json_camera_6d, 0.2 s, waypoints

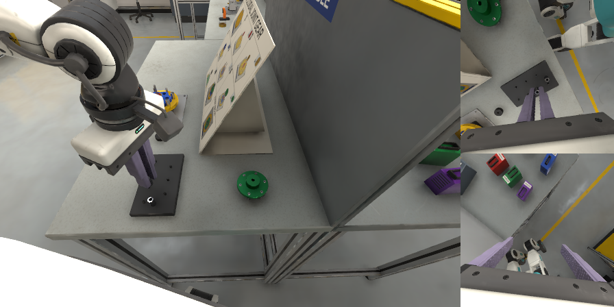R 391 54 160, 0 65 76, 57 63 -53, 128. L -169 48 394, -13 61 78, -36 71 -61, 11. Base. Head 15 49. Camera 387, 0 -65 -76
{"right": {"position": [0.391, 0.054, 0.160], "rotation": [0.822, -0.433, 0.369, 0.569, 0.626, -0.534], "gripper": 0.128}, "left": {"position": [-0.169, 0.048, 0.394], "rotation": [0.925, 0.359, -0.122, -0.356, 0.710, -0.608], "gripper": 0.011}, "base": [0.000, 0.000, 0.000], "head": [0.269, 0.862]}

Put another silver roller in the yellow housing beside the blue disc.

{"right": {"position": [0.391, 0.055, 0.161], "rotation": [0.822, -0.433, 0.369, 0.569, 0.626, -0.533], "gripper": 0.128}, "left": {"position": [-0.170, 0.015, 0.369], "rotation": [0.918, 0.374, -0.135, -0.376, 0.705, -0.601], "gripper": 0.000}, "base": [0.000, 0.000, 0.000], "head": [0.269, 0.862]}
